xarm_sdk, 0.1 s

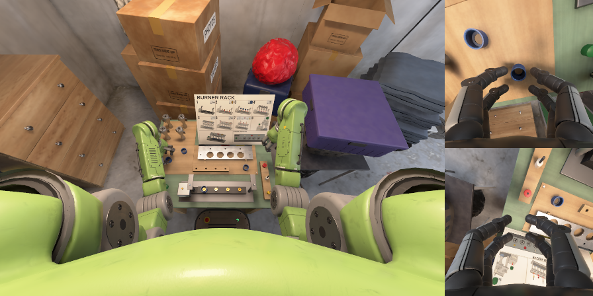R 455 -247 154, 0 0 -100, -35 94 0, 22, tips 19 -19 146, 18 19 147, -18 19 147, -18 -19 146. L 440 313 51, 0 0 -100, -96 27 0, 36, tips 18 25 147, 18 -26 147, -18 -26 147, -18 26 147. Base. Head 0 62. Camera 97 0 808, 47 0 -88, 0 -100 0
right.set_servo_cartesian([454.9, -246.7, 154.2, 179.9, -0.2, -159.8])
right.set_gripper_position(146)
right.move_thumb(18.7, -18.8, 146.2)
right.move_index(18.4, 18.8, 146.7)
right.move_middle(-18.4, 19.3, 146.7)
right.move_ring(-18.4, -19.2, 146.3)
left.set_servo_cartesian([440.2, 313.3, 50.9, -179.9, -0.2, -105.5])
left.set_gripper_position(241)
left.move_thumb(18.1, 25.5, 146.7)
left.move_index(18.4, -26.2, 146.5)
left.move_middle(-18.4, -26.1, 147.1)
left.move_ring(-18.4, 26.1, 146.9)
base.move(0.0, 0.0, 0.0)
head.move(-0.1, 62.0)

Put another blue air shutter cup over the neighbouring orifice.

right.set_servo_cartesian([454.9, -246.6, 154.3, 179.9, -0.2, -159.8])
right.set_gripper_position(147)
right.move_thumb(18.7, -18.0, 145.9)
right.move_index(18.4, 19.1, 146.8)
right.move_middle(-18.4, 19.8, 146.4)
right.move_ring(-18.4, -19.1, 146.3)
left.set_servo_cartesian([440.8, 312.9, 47.5, -179.9, -0.1, -105.5])
left.set_gripper_position(239)
left.move_index(18.4, -26.5, 146.7)
left.move_ring(-18.4, 26.0, 147.0)
base.move(0.0, -0.1, 0.0)
